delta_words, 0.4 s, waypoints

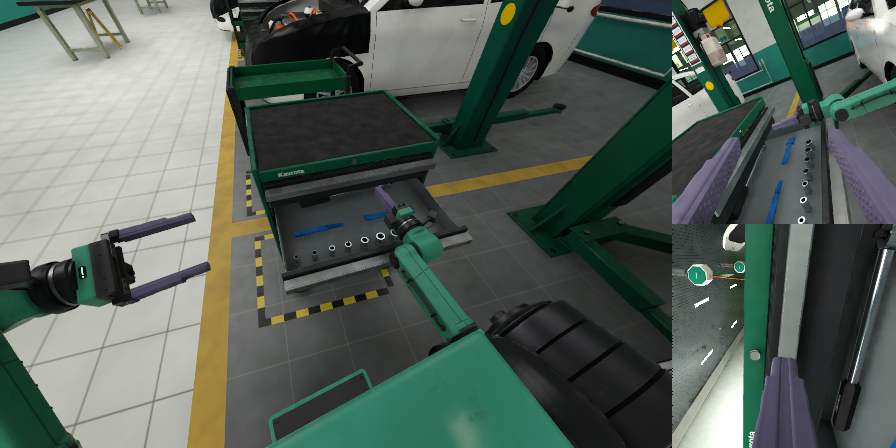R 133 473 528, -39 -1 92, 0 100 1, 0. L -230 302 214, 87 7 49, 45 32 -83, 80. Camera 1327, 0 77 64, 100 0 0

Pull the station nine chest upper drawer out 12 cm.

R left 6 down 5 near 1 tipaway 0 L right 0
